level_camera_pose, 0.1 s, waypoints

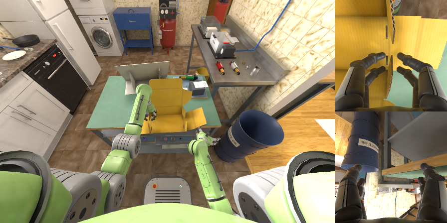R 280 731 324, 50 64 59, -76 0 65, 126, tips 18 -74 147, 18 74 146, -18 74 147, -18 -74 147. L -135 699 444, 0 100 -7, -100 0 -5, 24, tips 19 20 146, 18 -20 146, -18 -21 146, -18 22 145. Base. Head 0 54. Camera 1558, 0 81 58, 100 0 0
R570683331550564559424500565126t500500500i500500500m500500500r500500500 L466675361500600493400500495024t500500500i500500500m500500500r500500500 B500500500 E500500

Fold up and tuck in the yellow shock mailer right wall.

Rr500499500 L466675357500600493400500497020t500497500i500505499m500505499r500496500
